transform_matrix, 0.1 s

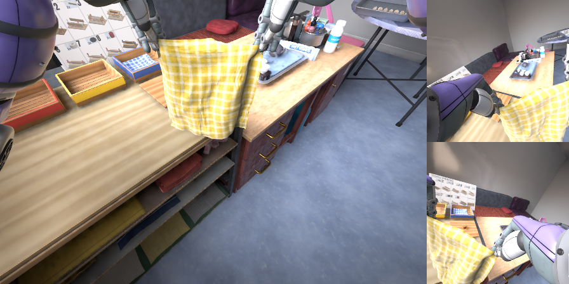R 564 -89 288, 16 26 -95, 98 2 17, 0, tips 11 45 123, 22 47 124, 2 53 127, -13 47 121. L 566 103 287, 17 -26 -95, -99 -3 -16, 0, tips 10 -48 123, 22 -48 125, 1 -53 126, -12 -46 122. Base. Head 0 50. Camera 196 0 435, 64 0 -77, 0 -100 0
right matrix: -0.067 0.985 0.159 0.564 0.964 0.023 0.263 -0.089 0.255 0.171 -0.952 0.288; gripper: 0.000; thumb: 0.011 0.045 0.123; index: 0.022 0.047 0.124; middle: 0.002 0.053 0.127; ring: -0.013 0.047 0.121
left matrix: -0.019 -0.986 0.165 0.566 -0.965 -0.025 -0.261 0.103 0.261 -0.164 -0.951 0.287; gripper: 0.000; thumb: 0.010 -0.048 0.123; index: 0.022 -0.048 0.125; middle: 0.001 -0.053 0.126; ring: -0.012 -0.046 0.122
base: 0.000 0.000 0.000
head: 0.002 0.872

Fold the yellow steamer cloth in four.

right thumb: 0.021 0.084 0.099; index: 0.018 0.023 0.111; middle: 0.006 0.036 0.118; ring: -0.013 0.048 0.121
left matrix: -0.020 -0.986 0.165 0.566 -0.965 -0.024 -0.261 0.104 0.261 -0.164 -0.951 0.287; thumb: 0.021 -0.085 0.099; index: 0.018 -0.024 0.112; middle: 0.005 -0.038 0.119
head: 0.001 0.872
